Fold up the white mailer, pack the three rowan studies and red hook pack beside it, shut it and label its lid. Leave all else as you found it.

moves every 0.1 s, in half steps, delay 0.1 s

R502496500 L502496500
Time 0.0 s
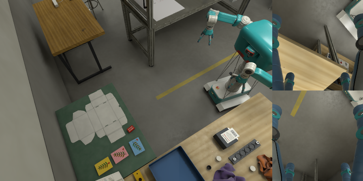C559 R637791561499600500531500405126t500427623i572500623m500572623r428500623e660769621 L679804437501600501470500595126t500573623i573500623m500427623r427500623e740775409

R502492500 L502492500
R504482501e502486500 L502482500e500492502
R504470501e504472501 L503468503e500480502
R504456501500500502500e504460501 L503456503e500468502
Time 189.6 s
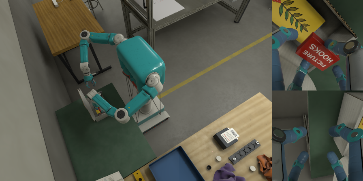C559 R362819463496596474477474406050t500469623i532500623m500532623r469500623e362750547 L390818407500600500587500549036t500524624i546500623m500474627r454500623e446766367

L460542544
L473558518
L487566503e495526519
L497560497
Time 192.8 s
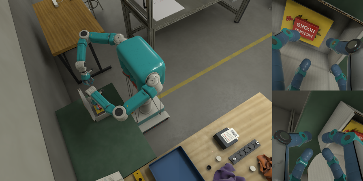C559 R361808459505597477527476407031t500477623i521500622m500522622r478500622e361746543 L390813405494600503600506504038t500526623i540500623m500475623r460500623e452763359

R498472491500464502500 L531474448502566507500t500499500i488500500r512500500
R495472488499464504500r499500500 L531474448501568506500t500497499i497500499m500504499r503500499
R491472487499464506500 L529474447500568508500t500490496i490500496m500514495r510500496
R489472485497464505500 L529474447502568509500t500499500i497500500m500501500r503500500
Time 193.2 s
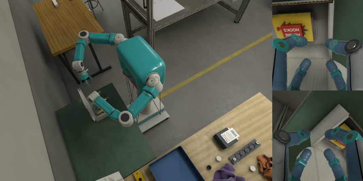C559 R360802457508597479552477417035t500475623i524500623m500524623r476500623e361745539 L396807394490599508588513455034t500524623i529500623m500476623r471500623e463760349

R487474485495464503500 L531474448502568509500t500496498i491500498m500506497r509500498
R482474481493464504500 L527474447502566509500t500506502i499500502m500493502r501500502
R474476479490464506500e499498485 L521472448502566509500
R470478478488464505500e500496484 L506472452501568513500
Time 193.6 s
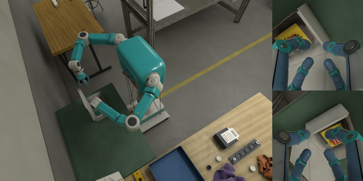C559 R356797453511597477573477436036t500475623i524500623m500524623r475500623e361745536 L402802382488598516555519419028t500522622i523500622m500480621r477500622e474758343

R468480478487466503500 L488470458503566515500
R466480477485466503500 L464468462503564519500
R466480477484466504500 L445464466504564524500
R467480475486466505500 L435464470504564524500
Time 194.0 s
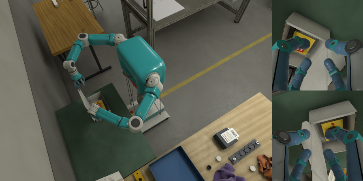C559 R349793447516594471587473460036t500475623i524500623m500524623r475500623e360746532 L397796373485596524507526404036t500525623i525500623m500476623r475500623e472757343

R468482478488470505500 L437468472504558524500
R482486487491482504500 L461480484503536515500
R497494497
R502496500500498500500 L502496500500502502500
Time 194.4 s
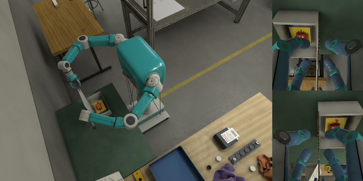C559 R343790443519593467594473478036t500475623i524500623m500524623r475500623e360747528 L386791368482593533471527408036t500525623i525500623m500476623r475500623e466757347

hold
L502498500
hold
R504500501t500505500i496500500m500496500r505500500 L501500502t500496500i496500500m500503500r504500500
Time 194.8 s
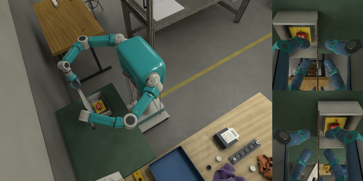C559 R343790443519593468594473478036t500475623i524500623m500524623r475500623e360747527 L386791368482593533471527408036t500525623i525500623m500476623r475500623e466757347

R509522496500502502500t500506500i495500500m500495500 L498522510498500500500t500495500i495500500m500504500r505500500
R513546489i495500500r505500500 L491546518t500495500m500504500r505500500
R512552486500502500500t500506500i495500500m500495500r506500500 L490552522t500495500i495500500m500504500r505500500
R509542488t500506500i495500500m500495500r505500500 L492540517t500495500i495500500m500504500r505500500e492516506
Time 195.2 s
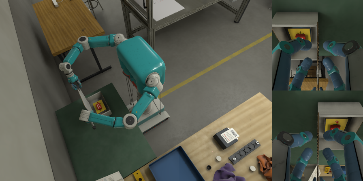C559 R345797441518593467594474477026t500481623i520500623m500520623r480500623e360752527 L385798371482593532471527408028t500520623i521500623m500479623r480500623e465761348

R508522492t500506500i495500500m500495500r506500500 L498522510t500495500i495500500m500504500r505500500
R504504499t500506500i494500500m500495500r506500500 L501504504t500495500i495500500m500505500r505500500
Rt500506500i494500500m500495500r506500500 Lt500495500i495500500m500505500r505500500
Rt500506500i494500500m500495500r506500500 Lt500495500i495500500m500505500r505500500
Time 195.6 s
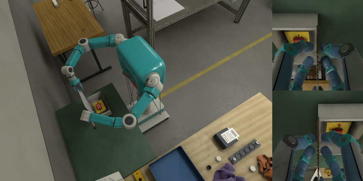C559 R346802440518593467594474477014t500488624i515500624m500515623r486500624e360753526 L384802372482593532471526408017t500514623i515500623m500484623r485500623e464762348

Rt500506500i494500500m500494500r506500500 Lt500495500i495500500m500505500r506500500
R504496501500502500500t500506500i494500500m500494500r506500500 L503496503500498500500t500495500i494500500m500505500r506500500
R509496504500516500500t500500499i499500499m500499499r507500499 L507496506500484500500t500495500i494500500m500505500r506500500
R515498506500532500500t500507496i491500495m500492495r508500495e499488522 L512496509500468502500t500500499i499500500m500505500r506500500
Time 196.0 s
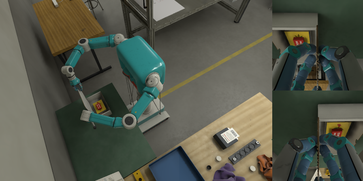C559 R346802440517593467593474475006t500492625i511500625m500511625r491500624e360753527 L384802373482593532473526407007t500509624i511500624m500489623r490500624e465762348

R519498507500542500500t500518488i476500484m500477485r522500484e499486529 L518498513500458502500t500494496i491500495m500508496r509500495
R521496505500544500500t500526481i466500473m500466473r532500472e500482527 L517498514500456500500t500483489i477500484m500522485r522500484
R524496504500548500500t500528477i465500469m500464468r534500468e499484520 L516498518500452500500t500474481i467500472m500532472r532500470
R524494504500554500500i467500470m500465469r533500469 L516496520500448502500t500473479i467500470m500533470r534500468
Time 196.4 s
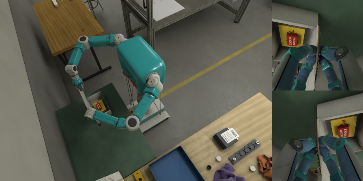C559 R350802441506593463581474448003t500493623i507500623m500509623r494500623e360749532 L387802375473593524503526403004t500508623i507500622m500491623r493500623e471762344

R527496500500556502500t500527478 L515494524501444502500i468500471m500533470
R527496498500556502500t500527479 L510496525502444500500
R526496494500556500500 L506496524500444500500t500475480
R525496490500556500500 L506496526500446502500
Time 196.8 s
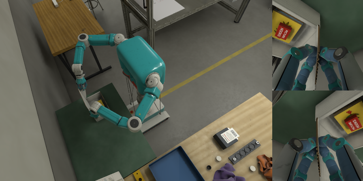C559 R355802441490593464553474419002t500493623i507500622m500509623r494500622e360746532 L389802379465593511541526413003t500507622i507500622m500492622r494500623e472762343

R528496488498556501500 L505496528499444504500
R528498488497554503500 L505496530499444504500e474492514
R528500488497554505500 L503498532499446506500e471498518
R528500488494554507500 L503500532498446508500e468506521
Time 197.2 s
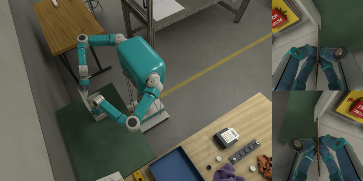C559 R359802439475592469516473405002t500493623i507500622m500509622r494500623e361745525 L390802384462592495573527437002t500507622i507500622m500492622r493500623e468761346

R530502487494554509500 L504502534497446512500
R531504489491552510500 L506502536496448516500
R536510496486548517500 L511508538492454523500
R542520506479540526500e507518456 L519518540488462532500
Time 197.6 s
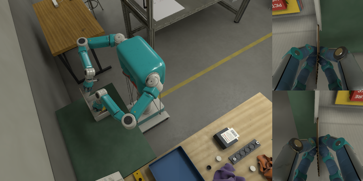C559 R365803437458588477480466408002t500493623i507500622m500508622r494500623e362746516 L391804390458588477589534469002t500507622i507500622m500492622r493500623e461765351

R547536520474524537500e507530463 L533532541484478541500e486520515
R552548531473508545500 L546546540478496546500e503552511
R549562535476496548500 L547560534474506547500
R542566531478492546500 L542564529475510543500
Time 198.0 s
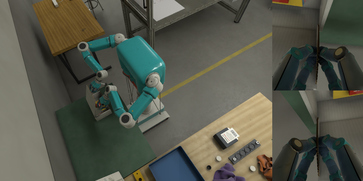C559 R374811442433567468480443420001t500493623i508500623m500508622r494500623e364756508 L398812398438567460578557474002t500507622i507500622m500492622r493500623e461775354

R528544521487494528500t500527478i467499471m500467471r533499469 L526544519483508527500
R512516509498498510500 L510516511
hold
Lt500475481i468501472r534501468
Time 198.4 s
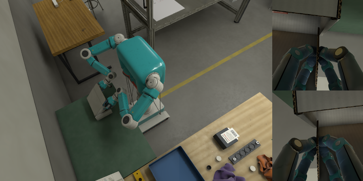C559 R378818445423551461494433426001t500493623i508500623m500508622r494500623e365763505 L403819400426551456566566465002t500507622i507500622m500492622r493500623e463781356

Rt500522485i473499480m500473480r527499479
Rt500508495i490500494m500490494r510500494
Rt500499500i501500500m500501500r499500500
R502500500t500498500i502500500m500502500r498500500 Li468501472r534501468
Rt500497500i503500500m500503500r497500500 Li468501472r534501468
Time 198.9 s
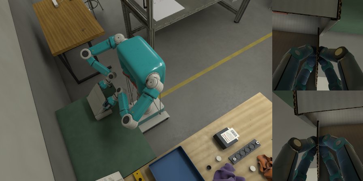C559 R378819445423551461494434425006t500491624i509500623m500510623r492500623e365763505 L403819400426551456566566465002t500507622i507500622m500492622r493500623e463781356

Rt500496500i504500500m500504500r496500500 Li468501472r534501468
R500498500500500500500t500487499i513500500m500513500r487500500 Li468501472r534501468
Rt500478498i521500499m500520500r476500499 Li468501472m499532470r534501468
Rt500472497i526500500m500526501r466500497 Li468502472m499532470r534501468
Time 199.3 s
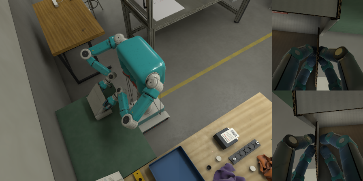C559 R378819445424552461494434425027t500479623i519500623m500520623r481500623e365763505 L403819400426551457566566465002t500507622i507500622m500492622r493500623e462781356

Rt500463494i528500500m500529500r467500498 Li468502472m499532470r534501468
Rt500469498i529500500m500530500r472500500 Li469502472m499532470r534502467
Rt500477501i527500500m500528500r477500501 Li469502473m499532470r534502468
Rt500490503m500518500 Li469502473m499532470r534502468
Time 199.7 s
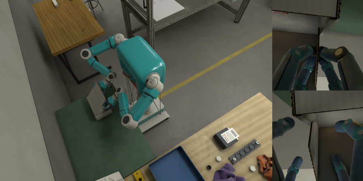C559 R378819445424552461494434425097t500441621i551500624m500552624r446500623e365763505 L403819400426551457566566465002t500507622i507500622m500492622r493500623e462781356

Li469502473m499532470r534502468
Rm500507498r497500500 Li469502473m499532470r534502468
Rm500507498 Li469502473m499532470r534502468
Rm500507498 Li469502473m499532470r534502467
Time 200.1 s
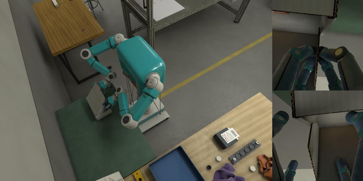C559 R378819445424552461494434425107t500438623i561500623m500559624r439500623e365763505 L402818401426551457566566465002t500507622i507500622m500492622r493500623e462781356

Rm500507498 Li469502473m499532470r534502467
Rm500507498 Li469502473m499533470r534502467
Li469502473m499533470r534502467
Rm500506499 Li469502473m499533470r534502467
